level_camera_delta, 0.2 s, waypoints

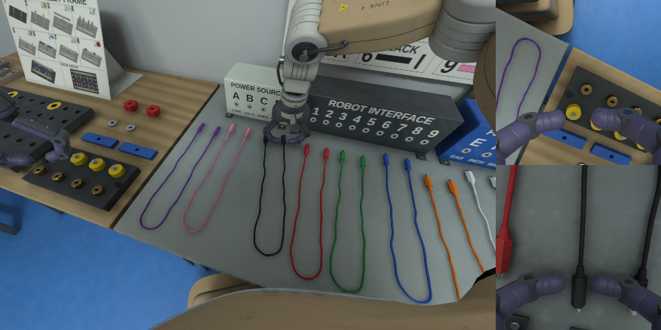R 109 413 389, 1 100 0, -100 1 8, 22, tips 0 -19 130, 0 19 130. L -325 239 183, 0 100 0, -98 0 -18, 22, tips 0 19 130, 0 -19 130. Base. Camera 414, 0 80 60, 100 0 0

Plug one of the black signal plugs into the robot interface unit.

R500500500500500500498t500503500i500498500 L500500500500500500501t500500500i500500500 B500500500
